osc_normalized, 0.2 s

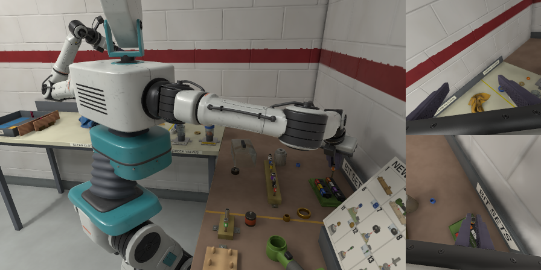R 555 -533 97, 55 -1 -83, -3 -100 -1, 12. L 359 481 467, 88 15 -45, 4 -97 -24, 128. Base. Camera -379 -713 564, 69 62 -38, 66 -75 -2

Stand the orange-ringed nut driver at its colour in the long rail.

[0.003, -0.003, -0.007, -0.004, -0.003, -0.005, 1.00, 0.000, 0.000, 0.000, 0.000, 0.000, 0.000, -1.00, 0.000, 0.000, 0.000]
